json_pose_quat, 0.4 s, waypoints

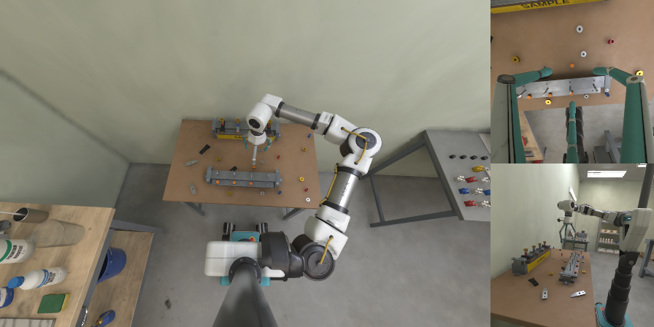R 495 -48 197, 0 0 -100, -61 -79 0, 95, tips 0 -53 199, 47 27 199, -47 27 199. Base. Camera 59 -5 1029, 41 1 -91, 2 -100 0
{"arm": {"position": [0.495, -0.048, 0.197], "rotation": [0.002, 0.947, -0.322, -0.001], "gripper": 0.095, "thumb": [0.000, -0.053, 0.199], "index": [0.047, 0.027, 0.199], "middle": [-0.047, 0.027, 0.199]}, "base": [0.000, 0.000, 0.000]}

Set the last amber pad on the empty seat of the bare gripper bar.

{"arm": {"position": [0.495, -0.048, 0.145], "rotation": [-0.001, 0.889, -0.457, 0.001], "gripper": 0.059, "thumb": [0.000, -0.033, 0.199], "index": [0.030, 0.018, 0.199], "middle": [-0.030, 0.018, 0.199]}}
